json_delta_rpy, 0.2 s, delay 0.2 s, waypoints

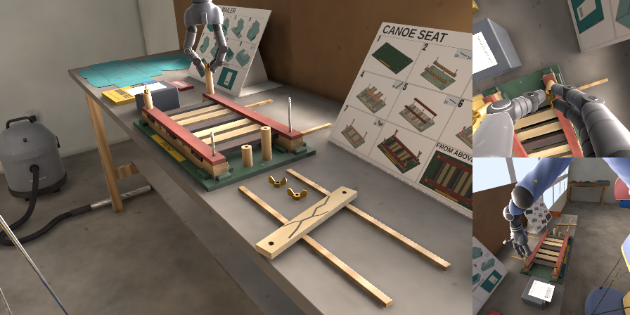R 784 171 965, -1 0 -100, 92 -40 -1, 10, tips 0 -21 177, 15 8 178, -15 13 179. Base. Camera 256 -957 1244, 42 80 -43, 86 -50 -8

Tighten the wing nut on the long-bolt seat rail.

{"arm": {"position": {"x": -0.2, "y": 0.4, "z": -1.2}, "rotation": {"roll": -0.5, "pitch": -0.7, "yaw": -48.9}, "grip": 0.00, "thumb": {"thumb_x": 0.0, "thumb_y": 20.1, "thumb_z": -7.8}, "index": {"index_x": 0.0, "index_y": -15.4, "index_z": -6.3}, "middle": {"middle_x": 0.0, "middle_y": -16.7, "middle_z": -7.6}}}
